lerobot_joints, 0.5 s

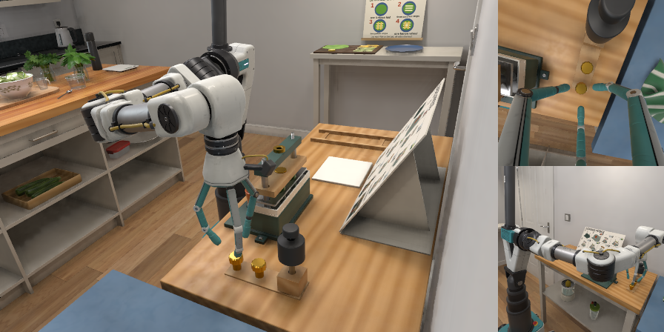R joints 146 90 -125 77 -94 104 -89, 430 -643 73, 0 0 -100, -25 -97 0, 53, tips 0 -33 199, 29 17 200, -28 16 200. Torso joints 269. Base. Camera 786 -1133 539, -47 76 -44, 87 49 -8
{"j1.pos": 145.9, "j2.pos": 89.8, "j3.pos": -125.3, "j4.pos": 76.5, "j5.pos": -93.6, "j6.pos": 103.9, "j7.pos": -89.1, "grip.pos": 30, "thumb_x.pos": 0.0, "thumb_y.pos": -32.7, "thumb_z.pos": 199.5, "index_x.pos": 28.9, "index_y.pos": 17.2, "index_z.pos": 199.8, "middle_x.pos": -28.4, "middle_y.pos": 16.3, "middle_z.pos": 199.9, "t1.pos": 269.1, "forward.pos": 0.0, "left.pos": 0.0, "turn_left.pos": 0.0}

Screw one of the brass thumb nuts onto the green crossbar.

{"j1.pos": 142.3, "j2.pos": 90.8, "j3.pos": -126.6, "j4.pos": 77.1, "j5.pos": -93.0, "j6.pos": 99.1, "j7.pos": -89.0, "grip.pos": 24, "thumb_x.pos": 0.0, "thumb_y.pos": -27.6, "thumb_z.pos": 199.5, "index_x.pos": 24.3, "index_y.pos": 14.3, "index_z.pos": 199.6, "middle_x.pos": -24.0, "middle_y.pos": 13.9, "middle_z.pos": 199.8, "t1.pos": 269.1, "forward.pos": 0.0, "left.pos": -0.1, "turn_left.pos": 0.0}
